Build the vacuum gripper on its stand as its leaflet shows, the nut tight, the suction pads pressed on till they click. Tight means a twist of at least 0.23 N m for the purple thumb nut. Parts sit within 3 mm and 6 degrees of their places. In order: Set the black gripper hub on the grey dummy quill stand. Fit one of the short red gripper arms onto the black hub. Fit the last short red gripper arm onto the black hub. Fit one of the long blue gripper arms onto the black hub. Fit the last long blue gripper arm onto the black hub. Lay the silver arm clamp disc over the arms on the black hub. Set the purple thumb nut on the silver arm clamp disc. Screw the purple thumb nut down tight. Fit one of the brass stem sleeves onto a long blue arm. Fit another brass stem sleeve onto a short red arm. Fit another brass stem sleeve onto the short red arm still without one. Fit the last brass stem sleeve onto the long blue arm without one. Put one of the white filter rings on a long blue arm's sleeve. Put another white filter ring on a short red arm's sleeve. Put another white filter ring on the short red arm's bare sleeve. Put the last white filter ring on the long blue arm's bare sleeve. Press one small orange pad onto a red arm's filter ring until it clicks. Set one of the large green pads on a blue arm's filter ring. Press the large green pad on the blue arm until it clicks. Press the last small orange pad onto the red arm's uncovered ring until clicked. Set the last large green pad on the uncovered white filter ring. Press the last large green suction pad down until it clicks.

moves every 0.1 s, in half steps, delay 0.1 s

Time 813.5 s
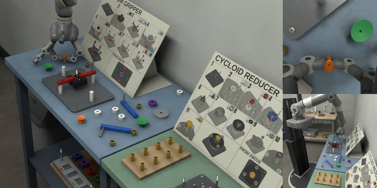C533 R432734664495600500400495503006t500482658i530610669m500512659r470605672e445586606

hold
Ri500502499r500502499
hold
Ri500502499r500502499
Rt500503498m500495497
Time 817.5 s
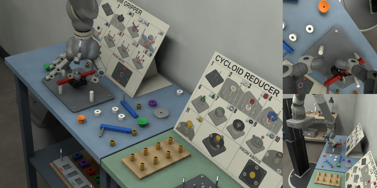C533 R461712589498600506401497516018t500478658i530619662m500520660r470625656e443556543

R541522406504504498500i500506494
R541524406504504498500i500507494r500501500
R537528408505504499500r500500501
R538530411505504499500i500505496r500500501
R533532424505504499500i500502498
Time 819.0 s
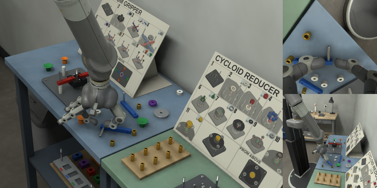C533 R478728548500599514402497521018t500478658i530624657m500520660r470623658e443573507

R501536498
R499528497
R500518500
R500510500
hold
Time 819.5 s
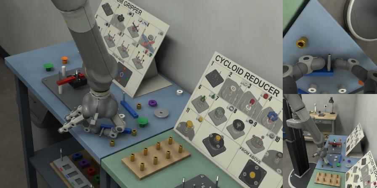C533 R479737548500599514402497520018t500478658i530624657m500520660r470623658e447579508

hold
R500500500500502500500t500504500m500495500
hold
Rm500495500
Rt500503500m500495500
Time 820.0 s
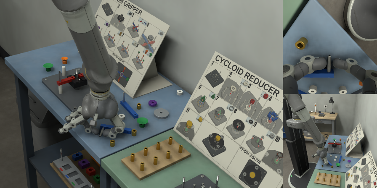C533 R479737548500599514402497521011t500482657i530624657m500516660r470623658e448579509

Rt500503500m500495500
Rt500503500m500495500
Rt500504500m500495500
Rm500500501
Rt500501499i500498501m500496497r500500499
Ri500497503m500495497r500499501
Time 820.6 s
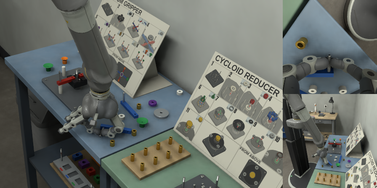C533 R479737548500599514402497521002t500485658i530624657m500510661r470623658e448579509

Rt500502499i500495504m500494497r500498501
R500496500t500503499i500494505
R500476500i500497502r500499500
R499454502497496501500r500496503
R496446500489490503500t500504498i500505496m500495497
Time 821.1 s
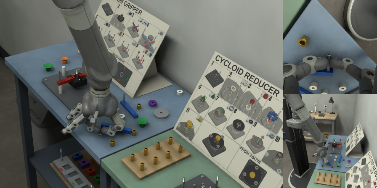C533 R479733548500599514402497520000t500485658i530614666m500509660r470620661e446578508

R496448502476482504500e496452549
R495460504465474504500t500505497i500504497m500493497r500496503e512458580
R493474503457468504500
R492484502454466502500t500506497i500501499m500492496r500496503
R492488502453468497500t500507496i500499500m500491495r500496503
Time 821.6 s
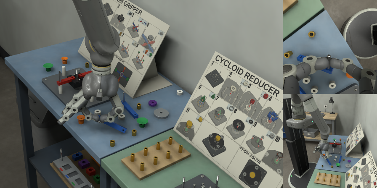C533 R477722548497599486400497499000t500485658i530618663m500509660r470614665e447566524

R492490502454468495500i500499501m500490495r500496503
R490492501453468492500t500508495i500496503m500489494r500496502
R490496501452466490500i500495504m500488494r500497502
R488498500451464484500t500509495i500498502m500488493r500497502e513536628
R488498500451464480500
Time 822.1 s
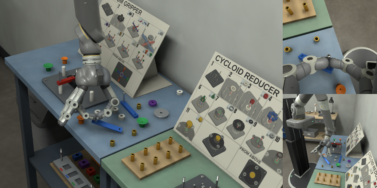C533 R475720547514584448405496469000t500485658i530611668m500508660r470608669e452566558

R487500499451464477500t500510494i500502498m500486492r500497502
R487502499451462472500
R485504498454460467500t500511493i500497502m500485491r500496502
R488506497460464469500i500494504m500484490
R489508495468470471500t500512492i500493504r500496502e473618613
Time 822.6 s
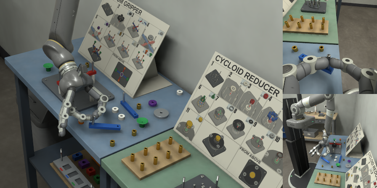C533 R472720546552549430421498439000t500485659i530612667m500508660r470604672e452585595

R492514498479478478500
R495520497487488487500t500513491i500495503m500482489r500497502
R498514499493494493500i500494503m500482488r500497502
Rt500514491i500493503m500481488r500496502
hold
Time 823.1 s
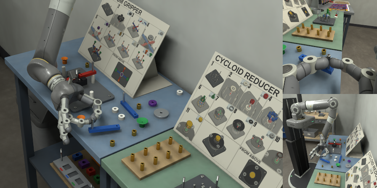C533 R471723546568531433430498429000t500485659i530602673m500508660r470600674e447607614

Rt500514490i500495502m500480487r500497501
hold
R501504498
R501506498r500499501
R500508500
R500510500
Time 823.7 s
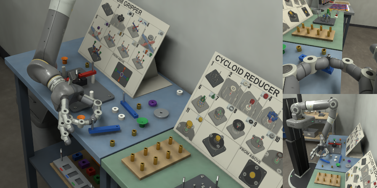C533 R471723546568530433430498429000t500485659i530596675m500509660r470596676e446608614

R500510500
R500510500
R500510500
R500510500
R500510500
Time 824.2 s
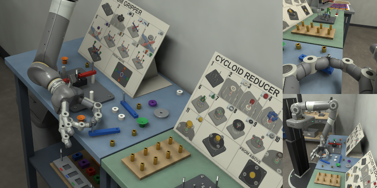C533 R471726546568530433430498429000t500485659i530596675m500509661r470595677e447611614

R500510500
R500506500
R500500500
hold
hold
